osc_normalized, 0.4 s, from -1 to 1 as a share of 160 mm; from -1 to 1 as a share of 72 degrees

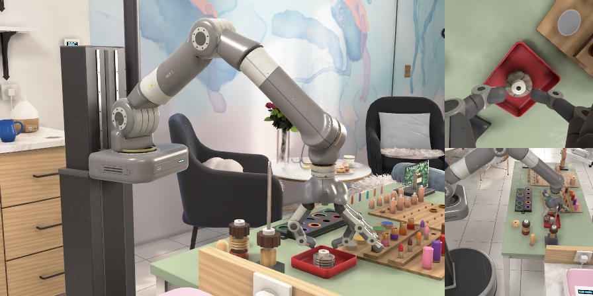R 697 -111 51, 3 1 -100, 95 32 3, 36, tips 0 -31 158, 30 124 157, 0 28 160, -30 125 157. Base. Camera 1032 -1301 501, -45 88 -17, 89 46 0

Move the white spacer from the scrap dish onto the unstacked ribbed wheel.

[0.008, -0.001, -0.090, 0.000, 0.000, 0.000, 0.53, 0.000, 0.000, 0.000, 0.000, 0.000, 0.000, 0.000, 0.000, 0.000, 0.000, 0.000, 0.000, 0.000, 0.000, 0.000]
